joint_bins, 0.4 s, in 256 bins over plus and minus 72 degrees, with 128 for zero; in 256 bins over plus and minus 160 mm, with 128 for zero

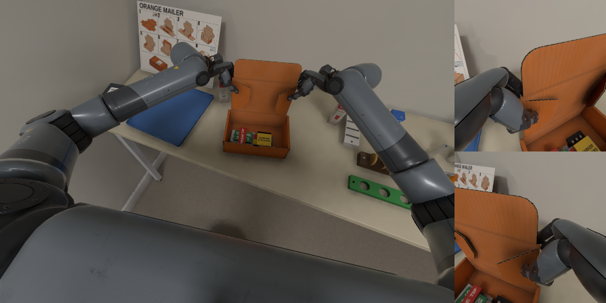R joints 35 40 -33 92 62 -53 41, 663 -99 190, -12 58 -81, 99 13 -5, 4, tips 16 32 123, 25 59 124, 6 45 63, -14 43 56. L joints 40 49 -45 97 62 -44 53, 653 93 191, -9 -58 -81, -100 9 4, 0, tips 16 -36 122, 24 -54 123, 6 -45 64, -14 -43 57. Torso joints 733. Base. Camera 115 14 671, 49 10 -87, 21 -98 0

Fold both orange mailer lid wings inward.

118 131 130 137 126 141 115 0 128 130 127 128 126 128 128 128 128 128 128 128 112 131 131 142 100 139 141 0 128 126 128 128 129 128 128 128 128 128 128 128 128 128 128 128
